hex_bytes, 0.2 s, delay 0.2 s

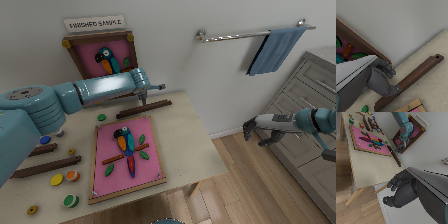R 294 410 236, 0 100 0, -76 0 65, 27, tips 15 26 125, 24 67 126, 6 68 125. L -124 483 500, 0 100 0, 36 0 -93, 32, tips 15 -23 125, 24 -70 125, 7 -70 125. Base. Head 0 49. Camera 555, 0 75 66, 100 0 0

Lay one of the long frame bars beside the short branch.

800800800800800800B7F8008008008008008008008008007FF80C895800800800B267FF7D97FF80080E80D800818801800800800800800
